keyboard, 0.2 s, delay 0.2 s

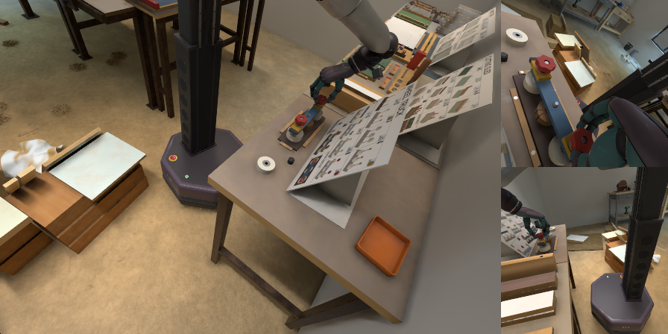R 348 493 733, 0 100 0, -100 0 4, 30, tips 16 24 124, 25 68 126, 6 70 125, -10 42 56, -22 41 52. Base. Camera 1412, 13 78 61, 99 -17 0

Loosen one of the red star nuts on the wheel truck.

> w1 q25 x15
